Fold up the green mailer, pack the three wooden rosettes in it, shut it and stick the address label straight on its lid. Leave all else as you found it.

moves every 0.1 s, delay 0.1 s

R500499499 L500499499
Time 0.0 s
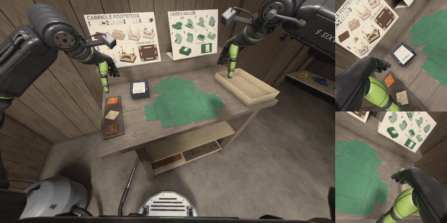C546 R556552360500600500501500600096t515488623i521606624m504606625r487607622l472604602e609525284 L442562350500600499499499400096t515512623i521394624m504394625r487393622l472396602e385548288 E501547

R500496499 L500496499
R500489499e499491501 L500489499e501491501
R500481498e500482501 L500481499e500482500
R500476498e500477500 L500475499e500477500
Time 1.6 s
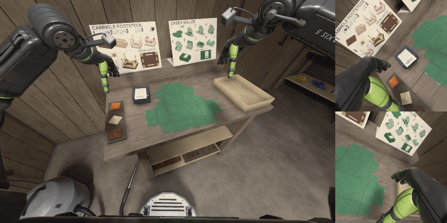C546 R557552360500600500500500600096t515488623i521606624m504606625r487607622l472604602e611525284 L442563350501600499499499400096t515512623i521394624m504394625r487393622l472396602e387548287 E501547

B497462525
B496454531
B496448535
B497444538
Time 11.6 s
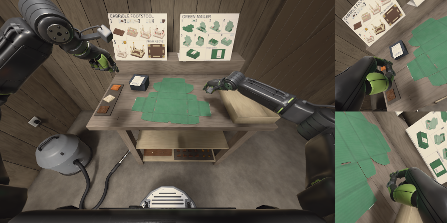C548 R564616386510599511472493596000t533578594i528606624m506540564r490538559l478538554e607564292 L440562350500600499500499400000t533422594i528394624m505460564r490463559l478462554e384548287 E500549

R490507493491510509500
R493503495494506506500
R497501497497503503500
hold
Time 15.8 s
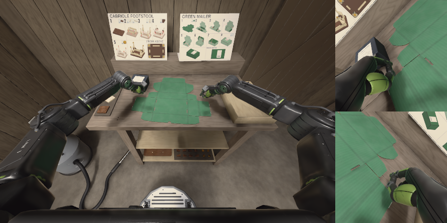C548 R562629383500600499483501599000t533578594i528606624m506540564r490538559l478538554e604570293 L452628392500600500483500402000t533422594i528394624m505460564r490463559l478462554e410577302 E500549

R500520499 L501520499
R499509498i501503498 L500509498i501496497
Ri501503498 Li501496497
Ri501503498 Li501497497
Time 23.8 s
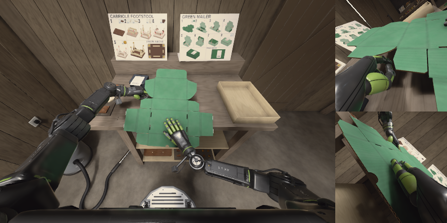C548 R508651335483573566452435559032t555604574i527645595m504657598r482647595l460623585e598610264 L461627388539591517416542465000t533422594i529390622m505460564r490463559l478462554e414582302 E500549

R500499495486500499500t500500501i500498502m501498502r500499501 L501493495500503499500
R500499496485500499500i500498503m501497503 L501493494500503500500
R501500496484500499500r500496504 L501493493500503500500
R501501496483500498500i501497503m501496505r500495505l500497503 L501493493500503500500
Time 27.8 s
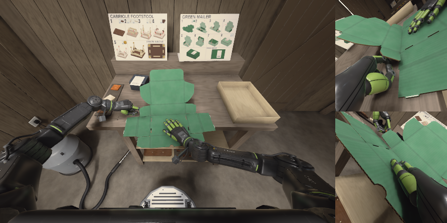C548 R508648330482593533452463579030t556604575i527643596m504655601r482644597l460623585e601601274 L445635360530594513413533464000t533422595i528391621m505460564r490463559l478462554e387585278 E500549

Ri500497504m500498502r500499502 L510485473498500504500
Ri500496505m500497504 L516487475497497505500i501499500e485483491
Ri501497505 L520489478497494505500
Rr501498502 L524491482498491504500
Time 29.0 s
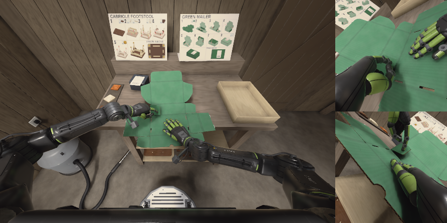C548 R507648330482593533452462579029t556604575i527643598m504653602r483644598l460623585e601601274 L472630352514598516436521426000t533422595i529390621m505460564r490463559l478462554e388583282 E500549

Ri500498501
Ri500498501
Ri500498500r500500501 L497498498500501501500
L489492492500505501500i499500500
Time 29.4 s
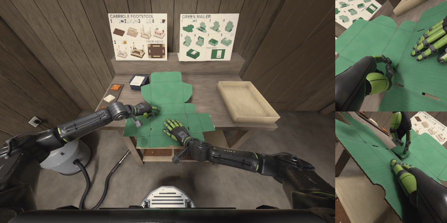C548 R507648330482593533452462579030t556604575i527644597m504653602r482645598l460623585e601601274 L472631353514598516436521426000t533422595i530389620m505460564r490463559l478462554e389584282 E500549

Ri500499499r500500501 L480487487500510500500
Ri500497501 L476489490500513500500i499501501
R503500499498500499500m499496504r500499501 L476493496500514499500
R509490499498497499500i500498501m500496505r500499501 L476498502500515499500
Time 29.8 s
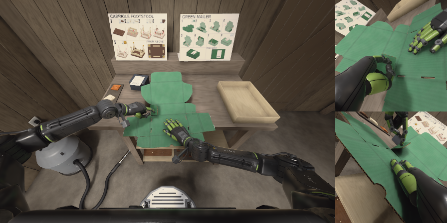C548 R508648330482593533451463579029t556604575i527642596m505654601r483645598l460623585e602601274 L463627349517598513424521439000t533422595i529390621m505460564r490463559l478462554e381575277 E500549

R516478500498494499500i499499501r500500499 L476500505501515499500
R521468504499492500500i499500502m500499501r500503496 L477500506501515499500e499498499
R523462507499489500500i500501502m500502498r500503496 L477496503501513499500e499498499
R525459511499487500500i500500502m500503497 L478484494500505500500
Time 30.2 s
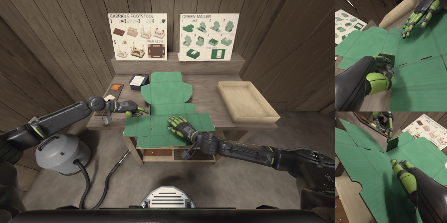C548 R516636331479594528442465573028t556604575i526642598m504651605r483643600l460623585e612587275 L452627351521597511413524457000t533422595i529390621m505460564r490463559l478462554e380574276 E500549

R525457514499486500500i500501499 L479474485498497503500
R523459513499487500500m500501499r499503496 L481471482498494504500
R521463512499489500500r499503496 L483473483498494503500
R520471511499491500500 L486477486498495503500
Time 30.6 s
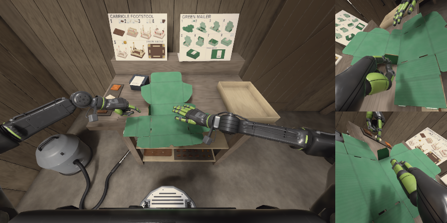C548 R525619337475594523428466561030t556604575i526643597m504654602r483643601l460623585e620564276 L443616345516598509415519450000t533422595i529390621m505460564r490463559l478462554e373566268 E500549

R520480510499494500500i500501500 L488481488498496503500
R520487508498495499500e503464501 L489483490499496502500
R521490506498496499500 L490484490499496502500
R527492508499497498500e505491490 L492487492
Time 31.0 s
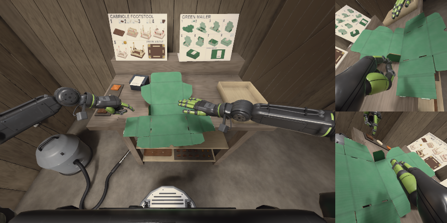C548 R534613341474595519423467555030t556604575i527644597m504654602r482643601l460623585e622549275 L438609340512599508418515445000t533422595i529390621m505460564r490463559l478462554e370562262 E500549

R537497508498497497500
R545500508497497496500
R549501509497496496500 L501499499
R550501510497496496500
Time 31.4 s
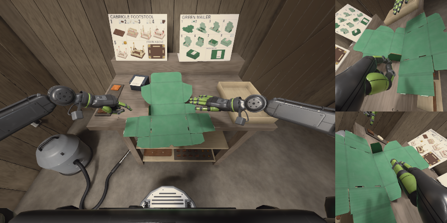C548 R553613345478596514419474552030t556604575i527644597m504654602r482643601l460623585e626553268 L437607339512599508418514444000t533422595i529390621m505460564r490463559l478462554e369561261 E500549

R550501510497497496500
R542500508498497496500
R523499504
hold
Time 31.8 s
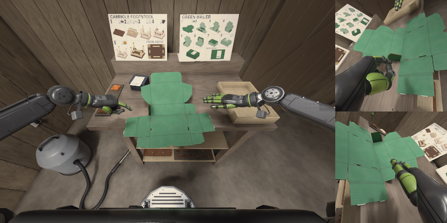C548 R570613349481598511416479549030t556604575i527644597m504654602r482643601l460623585e626555266 L437607339512599508418514444000t533422595i529390621m505460564r490463559l478462554e369561261 E500549

hold
hold
hold
hold
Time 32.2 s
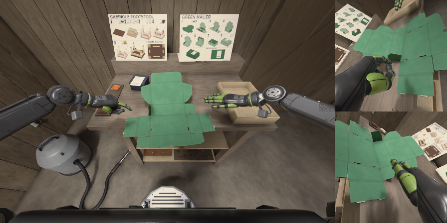C548 R570613349482598511416479550030t556604575i527644597m504654602r482643601l460623585e627555266 L437607339512599508418514444000t533422595i529390621m505460564r490463559l478462554e369561261 E500549

Lt500504505i500501500m500501502
Lt498521519i498502501m500502517r500499501
Lt492554532i496504503m500481549r500500502l500500501
Lt487579523m500451556r500499505l501499503
Lt487560510i497503502m501439540l501500503
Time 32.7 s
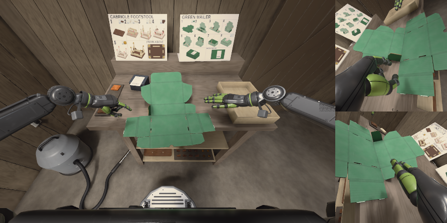C548 R570613349482598511416479550030t556604575i527644597m504654602r482643601l460623585e627555266 L437607339512599508418514444039t526472627i525393624m505444613r490462561l478462556e369561261 E500549

Lt489539497m501457513r500497505
Lt494517496m501476500l500500501
Lm500489499r500499501l500499501
Lr500500501
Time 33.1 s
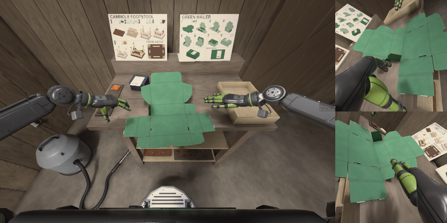C548 R570613349482598511416479550030t556604575i527644597m504654602r482643601l460623585e627555266 L437607339512599508418514444096t515511623i524394624m506396625r490460566l479462558e369561261 E500549

Ll500499501
Lm500499500
Rr500501498 Ll500500501
Rt500499501i501498502m500496503
Rt499494508i502491509m500463523r501488510l500497503
Rt495487514i502480517m500410514r504439519l503471518
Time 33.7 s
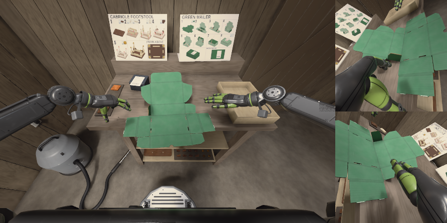C548 R570613349482598511416479550025t555602577i528641600m504643612r483638606l460622586e627555266 L437607339512599508418514444096t515512623i524394624m506394626r490460566l478461559e369561261 E500549

Rt487481516i502476518m501396469r506403489l513429509
Rt480481511i501481512m501431439r506416446l517421472
R500499499t484489506m501477454r503461440l511449454
Rt492494502i500492504m500498484
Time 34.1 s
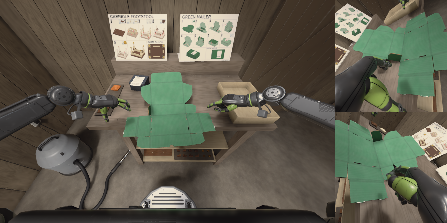C548 R570613349482598511416479550000t535581594i529616618m505540570r490536570l476536570e627555266 L437607339512599508418514444096t515512623i524394624m506394626r490460566l478461559e369561261 E500549

Rt498497502m500501494l503501485
Rr500501496
Rt500498500
Rl500500499
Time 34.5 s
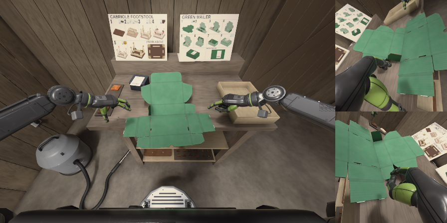C548 R570613349482598511416479550000t533579595i529611621m505541564r490537560l478537555e627555266 L437607339512599508418514444096t515512623i524394624m506394626r490460566l478461559e369561261 E500549

Rt499499499
hold
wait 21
R497514511501495501500e492504518 L519497501499507502500t500492501i500506501m500505500
R494529524501489503500 L537495502498514504500t500483501i500514501m500512500
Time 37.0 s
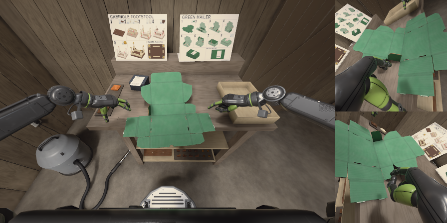C548 R570614349481598511415478549000t533578594i529610621m505541564r490538559l478537555e625555269 L437607340511599508417514445096t515512623i524395624m506394626r490460566l478461559e371562264 E500549

R494534530502487504500 L545495504498517505500i500513501e521505542
R494532530502488504500 L545495504499517505500t500488500i500511500m500511500
R494525530502491504500e468531533 L545495501499518505500t500493500i500511500m500512500
R493517530502494504500e463533532 L543495500498517505500t500494500i500503500m500511500
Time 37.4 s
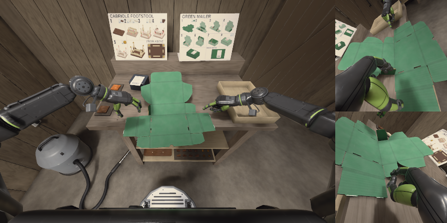C548 R566628362474596509409472532000t533578594i529610621m505541564r490538559l478537555e613566285 L456605341505600503405506468069t515494624i523411626m506408626r490460566l478461559e381563281 E500549

R495513526502497503500e463527530 L538497500499513503500t500485499i500503500m500504499r500500499l501499499
R495512524501497503500e458519528 L534499502499510502500t500498500i500502500m500503500r499500500l501500500
R495509519501498502500e459513528 L534502504500507502500t500491499i500507499m500506499r500500499l500500499
R496504510 L540508507500504501500t500505500i500502499m500502500r500500501l500500501
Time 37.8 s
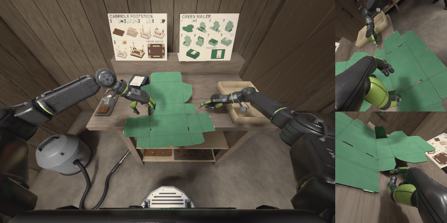C548 R564634374467594509410466526000t533578594i529610621m505541564r490538559l478537555e596576297 L473604342501600500401500487053t515484624i523417626m506416625r490460566l479461559e393564294 E500549

L544514509
L544519509t500506501
L537524508
R500498498500500500500 L523534507r500500499
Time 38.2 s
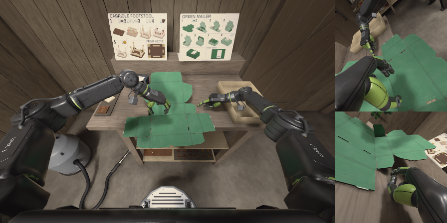C548 R563635376467594509410466526000t533578594i529610621m505541564r490538559l478537555e594576298 L491612346500600499401500489055t515488624i523418625m506418625r490460567l479461560e408569303 E500549

L510541506i500500501
L503539504e509516499
L501532502
L500524500
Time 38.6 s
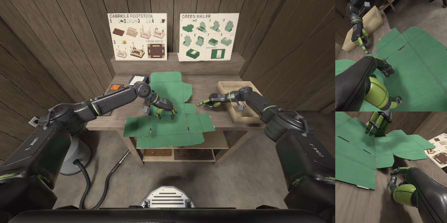C548 R563635376467594509410466525000t533578594i529610621m505541564r490538559l478537555e594576298 L497629349500600500401500489056t515489625i523418626m506418625r490460566l479461560e413576303 E500549

L500516499
L499510499
Lt499498500i500498500
L497510499
